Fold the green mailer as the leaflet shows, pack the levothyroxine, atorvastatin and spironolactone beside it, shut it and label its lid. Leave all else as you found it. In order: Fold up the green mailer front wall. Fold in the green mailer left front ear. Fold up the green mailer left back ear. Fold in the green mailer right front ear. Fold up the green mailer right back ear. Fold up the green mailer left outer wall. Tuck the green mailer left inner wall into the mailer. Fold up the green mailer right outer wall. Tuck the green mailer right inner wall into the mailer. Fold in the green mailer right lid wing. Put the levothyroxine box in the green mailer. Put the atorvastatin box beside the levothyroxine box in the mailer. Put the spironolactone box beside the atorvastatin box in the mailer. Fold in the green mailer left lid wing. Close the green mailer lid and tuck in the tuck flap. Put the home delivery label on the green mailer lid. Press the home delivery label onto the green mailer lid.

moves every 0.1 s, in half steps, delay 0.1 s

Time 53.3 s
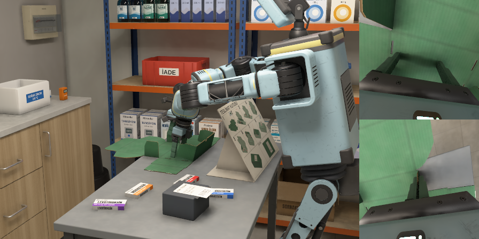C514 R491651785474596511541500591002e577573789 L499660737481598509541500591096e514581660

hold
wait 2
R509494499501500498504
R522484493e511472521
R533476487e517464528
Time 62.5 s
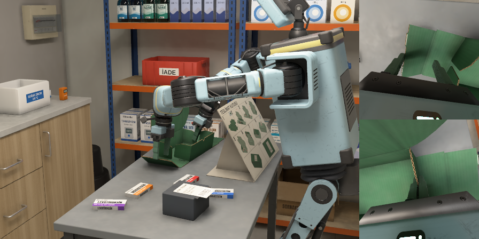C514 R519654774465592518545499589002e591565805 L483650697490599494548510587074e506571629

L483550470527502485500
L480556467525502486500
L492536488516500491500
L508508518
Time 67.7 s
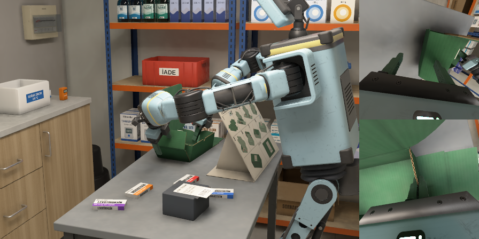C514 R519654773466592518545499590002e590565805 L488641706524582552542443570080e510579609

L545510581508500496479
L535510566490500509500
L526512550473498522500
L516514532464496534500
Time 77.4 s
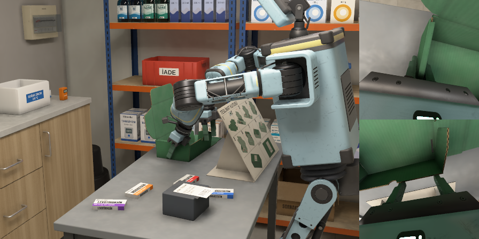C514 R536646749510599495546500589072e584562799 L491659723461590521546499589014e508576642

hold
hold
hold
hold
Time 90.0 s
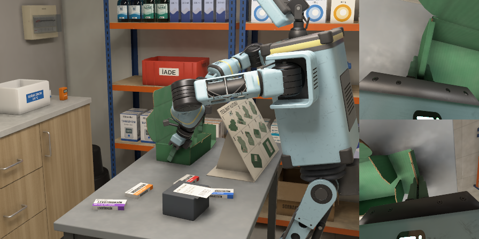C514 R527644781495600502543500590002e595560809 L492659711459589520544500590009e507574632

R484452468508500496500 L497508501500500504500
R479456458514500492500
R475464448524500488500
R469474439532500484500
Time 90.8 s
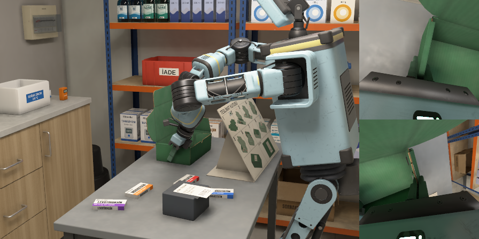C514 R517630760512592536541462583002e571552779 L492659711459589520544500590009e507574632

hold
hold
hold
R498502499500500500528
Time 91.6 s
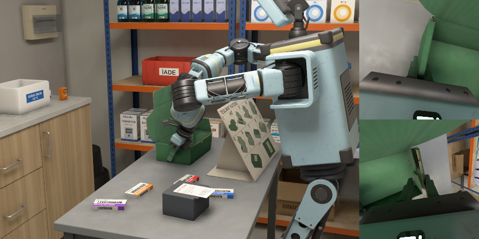C514 R517631760512592536541462583030e571552779 L492659711459589519543500590009e507574632

R508478518479500511500
R518460539461500518524e569468601
R528468557461500518500
R536488565469498514500
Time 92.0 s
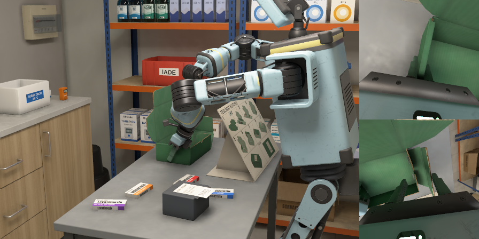C514 R521625768502599515543486589068e584548797 L492659711459589519543500590009e507574632

R537500567474498512500
R535504571474500512504
R544516589464498516500
R550532602456498522500
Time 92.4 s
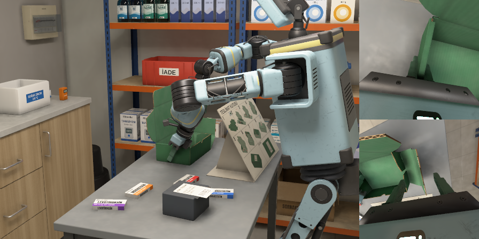C514 R528625781493600496543506590072e598550810 L492659711459589520544500590009e507574632

R535554577454498521500e603562549
R512570532458498521508e556564521
R481558470466498517500e510556502 L497508501
R461534421474498514500e476542489
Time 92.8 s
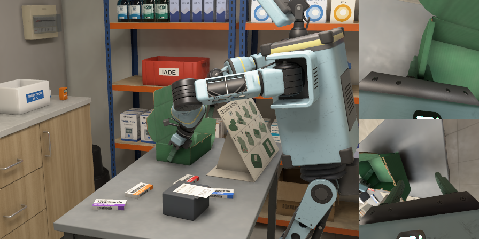C514 R534638794478591464537542583080e619564822 L492659711459589520544500590009e507574632

R450516398476498512500e459534483
R450510398477500511488e458534480
R455508409482500508500e457528478
R459508416490500505487e453516476
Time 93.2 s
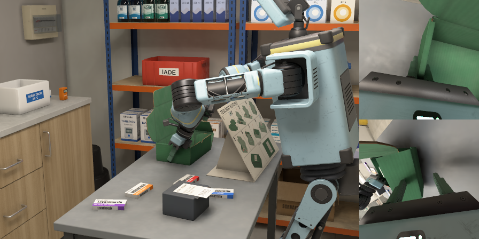C514 R524641772471580448532559574068e613572818 L492659711459589520544500590009e507574632

R466508430510500497500
R477512447531502492500
R487512467548502490500
R494518487557506489490
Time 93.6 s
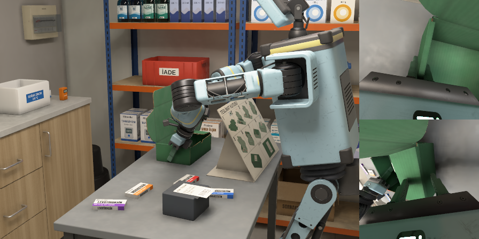C514 R517643758473589464534544583058e596566810 L492659711459589519544500590009e507574632

R496524500551508494500
R494530504539506498490
R496536509536506496500
R496538509531506497490
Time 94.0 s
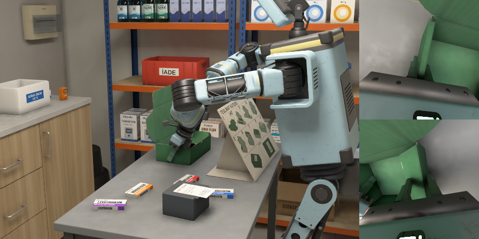C514 R517647759475597494540516590039e588558802 L492659711459589519543501590009e507574632

R500530517525504496490
R502522518516504497470
R502512518
R500506511502500501500
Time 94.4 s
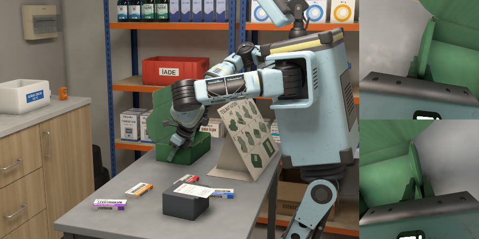C514 R517652762477597511543500590015e581558796 L492659710460590519543501590009e507574632

hold
R497506503500500500513
R496504500
R496506499e495498492
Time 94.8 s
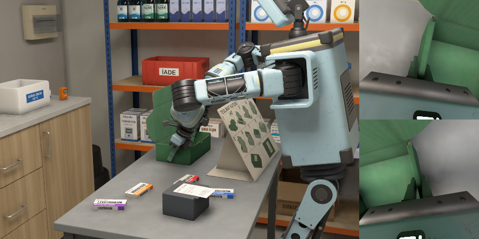C514 R517652762477597511543500590021e582558796 L492659711459589519543501590009e507574632

R498512499
R499524502
R499534502
R499532504502500501476
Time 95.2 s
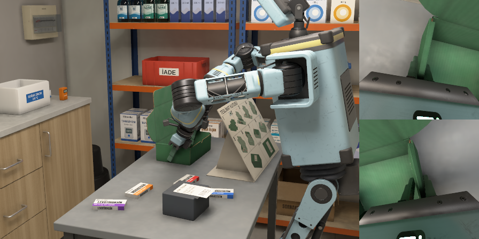C514 R517657762477597511543500590024e580560794 L492659711459589519543500590009e507574632

R498518506504500508500e502518505
R499506508508500514500e513518516
R499502504504500512500e510514512
R498502499502500507500
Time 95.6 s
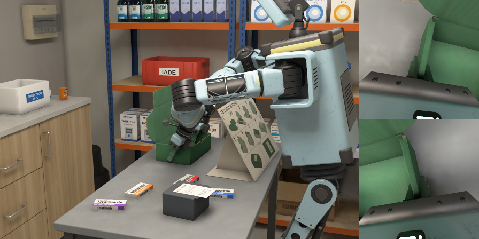C514 R517658763471595515543499590009e582563796 L492658711458589520543501590009e507574632

hold
hold
hold
R492504504506500517507
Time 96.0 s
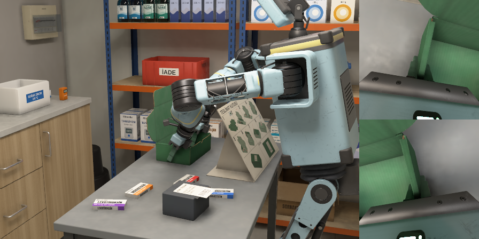C514 R517658763471595515543499590009e582563796 L492658711458589519543501590009e507574632

R487508506512500530500
R487520506512500526507
R490534503
R493536502
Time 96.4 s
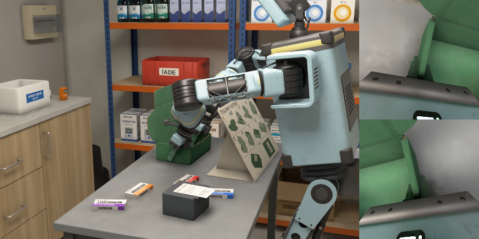C514 R515658764462590519543499590010e582564796 L492659711460589519543500590009e507574632

R499534502503500510507
hold
R499532502504500508510
R500532500504500508504
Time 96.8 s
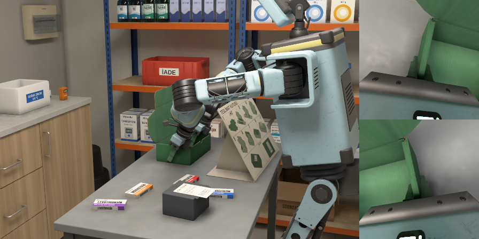C514 R515659764461590518543500590020e582564796 L492659711460590519543501590009e507574632

R499532502505500508497
hold
hold
R501532503506500507497
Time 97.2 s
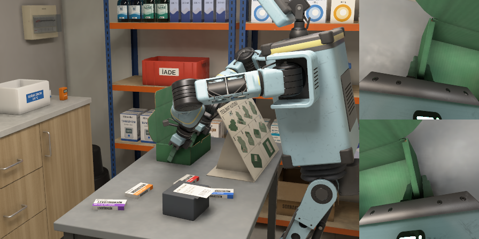C514 R515659764461590518543501590017e582564797 L492659711460590519543501590009e507574632

hold
hold
R499514502506500507512
R501492498505500504518
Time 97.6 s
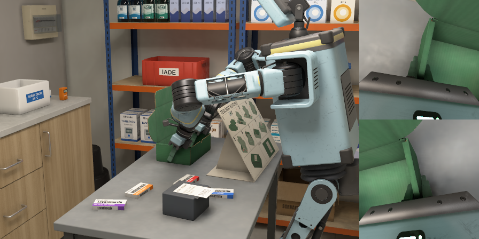C514 R515658763461590518543501590016e582564797 L492659711460590519543500590009e507574632

R506456496499500491500
R509420493490500475500
R505400491486500469500
R505404493481504470488
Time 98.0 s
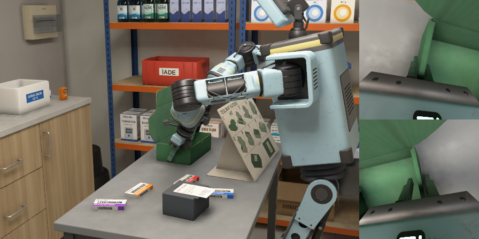C514 R517646762473595513543499590032e583557797 L492658711459589520544500590009e506574632

R513432511468526477500
R524462533456550486500
R531476544452562491500
R531478544452564491500
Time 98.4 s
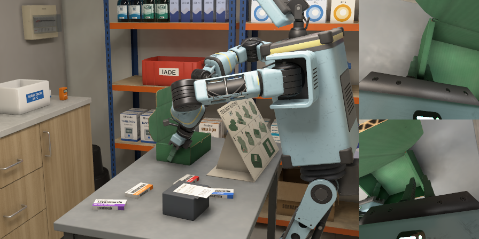C514 R521633766488599491565515575020e590552804 L492659711459589520544500590009e507574632

R530480541452564491500e574518553
R524480543450564490500e576520548
R506482541450564490500e560528533
R482488538452564491500e539532521
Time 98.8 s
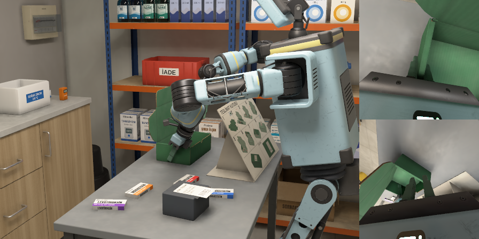C514 R526627777481589459594529519020e609558817 L492658711459589520544500590009e507574632

R463494535452564491500e524536511
R457498535452562491500e516538508
R452492538452564493500e515534506
R458498533456560492500e512532502
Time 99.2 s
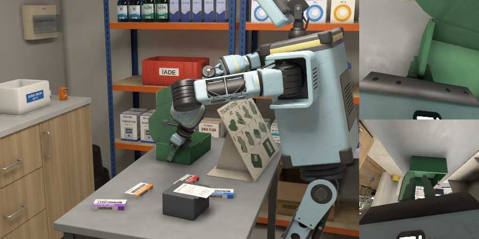C514 R518625784462573443591518463020e613566819 L492659711459589520544500590009e506574632

R473496522474536497500
R492502505492512499500
hold
hold
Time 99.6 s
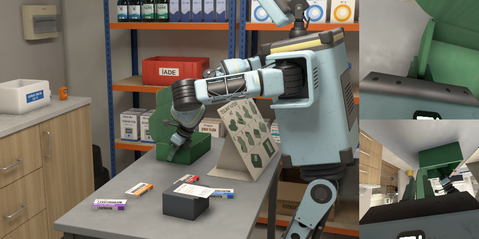C514 R514625787453566441583511446020e614568819 L492658711459589520544500590009e507574632

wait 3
R501500498
hold
hold
R500502500
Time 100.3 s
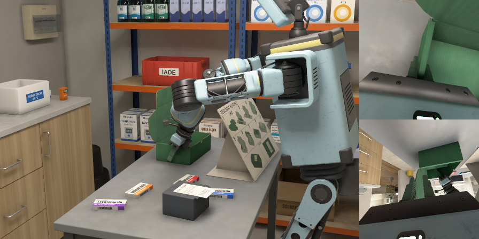C514 R514625787453566442584511446020e614568819 L492658711459589520544500590009e507574632

hold
R493502502499500502500
R456504514502506505500
R420510519505512510500
R418518486504510508500
R440520454501504503514
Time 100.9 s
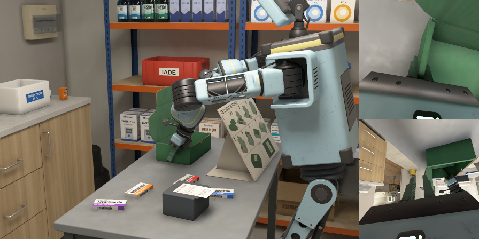C514 R506626789448565445581516443020e609570817 L492658711459589520544500590009e507574632

R486510452
R526506465501498498524
R532502478498492493500
R517502477492484486513
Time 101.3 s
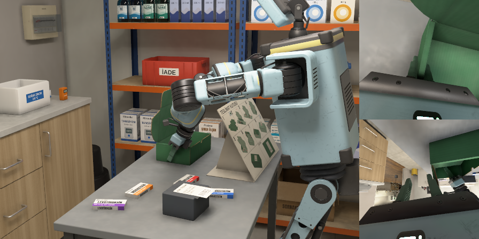C514 R501628781447565446580517442048e604571814 L492658711459589520544500590009e507574632

R503504463491480484500e465500480
R496504447491480484500
R486502441492484486500
R477502447495488490490
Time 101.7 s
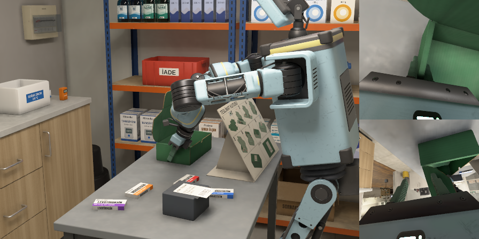C514 R503629774462567436588505453060e598571811 L492658711460589521544499590009e506574631

R474502454
R476502461498498499477
R479500471
R483500477500502500478
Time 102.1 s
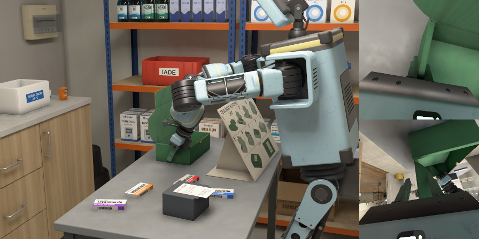C514 R499629764469567433591500458036e590572804 L492659711459589519542500591009e507574632

R490500481500502500500
R495500485
R499502491
hold
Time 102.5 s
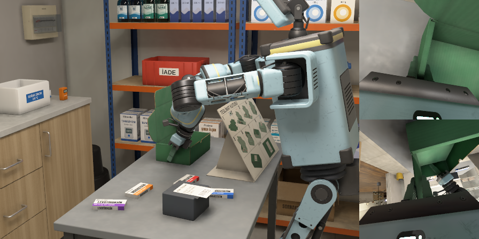C514 R497629760469567433591500458015e588572802 L492659711459589519543500590009e507574632

hold
R497500501500500500493
R497500501500500500493
R498500499500500500493
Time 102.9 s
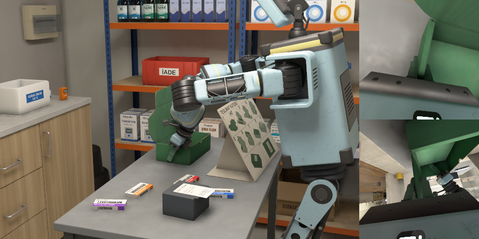C514 R497629759469567433591500458015e588572802 L492659711459589519543501590009e507574632

hold
hold
hold
hold
R497502501
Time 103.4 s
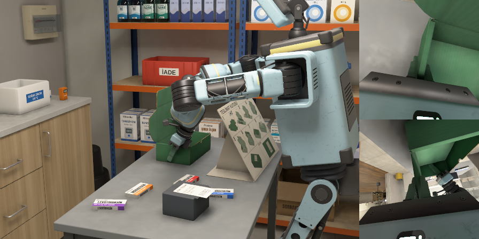C514 R497629759469567433591499458009e588572802 L492659711459589519543501590009e507574632

hold
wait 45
R498500499500502500540 L499508502502502505509
R498500499500502500540
R497500501499502502540
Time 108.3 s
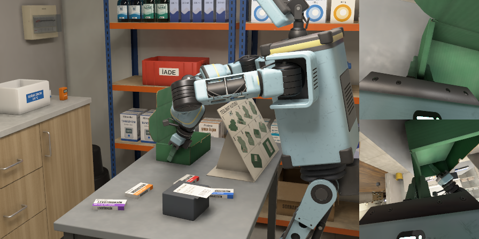C514 R497629759469567433591499458015e588572802 L492659711459589519543500590009e507574632

R499502502500500500531
R500502500500500500500
hold
R513482522
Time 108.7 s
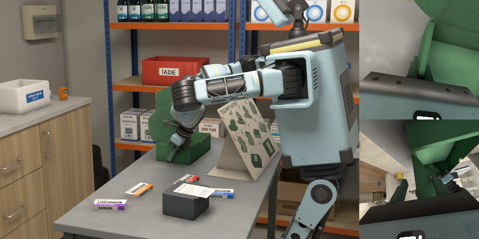C514 R497629760469567433591500458061e588572802 L492659711459589520543500590009e507574632

R536450563
R554436591e561458553 L500502500501500503516
R565450595 L501494498
R565474567508486501508 L502470494498500495520
